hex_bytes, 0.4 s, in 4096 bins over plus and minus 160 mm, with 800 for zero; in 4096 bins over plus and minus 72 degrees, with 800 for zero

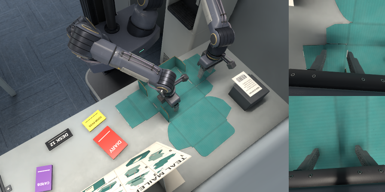R 120 913 473, 17 98 12, 60 0 -80, 88. L 285 853 591, -5 100 -3, -82 -6 -57, 50. Base. Camera 1689, 1 88 48, 100 -1 0

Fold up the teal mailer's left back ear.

80080480280080080032593575D9678017FF7C38B0800800800
